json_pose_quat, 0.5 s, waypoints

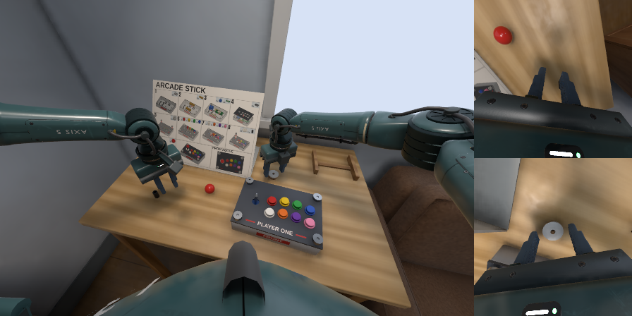R 551 -122 31, 0 0 -100, 37 -93 0, 54. L 428 212 92, 0 -1 -100, -64 77 0, 27. Base. Camera 112 2 514, 72 2 -69, 3 -100 0
{"right": {"position": [0.551, -0.122, 0.031], "rotation": [0.000, -0.982, -0.188, 0.000], "gripper": 0.054}, "left": {"position": [0.428, 0.212, 0.092], "rotation": [0.002, 0.342, -0.940, 0.002], "gripper": 0.027}, "base": [0.000, 0.000, 0.000]}

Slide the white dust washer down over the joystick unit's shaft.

{"right": {"position": [0.550, -0.122, 0.022], "rotation": [0.001, -0.982, -0.188, -0.001], "gripper": 0.030}, "left": {"position": [0.428, 0.211, 0.091]}}
